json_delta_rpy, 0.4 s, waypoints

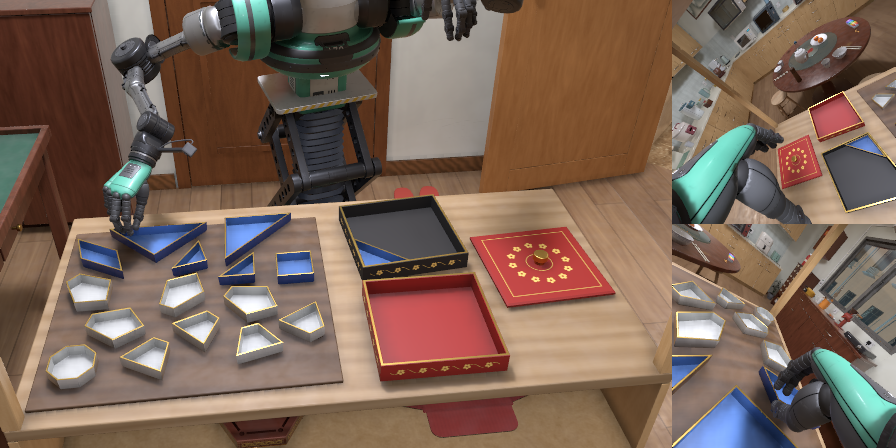R 358 -563 83, 20 -18 -96, 68 -68 27, 13, tips 15 33 124, 23 61 126, 6 61 125, -10 40 66, -21 39 60. L 459 87 474, 0 0 -100, -100 0 0, 96, tips 15 12 123, 21 -106 124, 4 -106 125, -13 -107 122, -28 -104 102. Base. Camera 1646 -592 965, -76 29 -59, 36 93 0

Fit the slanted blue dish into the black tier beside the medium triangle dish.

{"right": {"position": {"x": -10.6, "y": -55.0, "z": -11.4}, "rotation": {"roll": -0.4, "pitch": -0.1, "yaw": 0.6}, "grip": 0.14, "thumb": {"thumb_x": 0.0, "thumb_y": -0.7, "thumb_z": 0.0}, "index": {"index_x": 0.0, "index_y": -0.2, "index_z": -0.1}, "middle": {"middle_x": 1.0, "middle_y": -0.6, "middle_z": 0.0}, "ring": {"ring_x": 0.0, "ring_y": 0.1, "ring_z": 0.1}, "little": {"little_x": 0.3, "little_y": 0.0, "little_z": -0.7}}, "left": {"position": {"x": -0.2, "y": -0.9, "z": 1.2}, "rotation": {"roll": -0.1, "pitch": 0.0, "yaw": 0.0}}, "base": {"forward": -0.1, "left": -0.1, "turn_left": 0.1}}
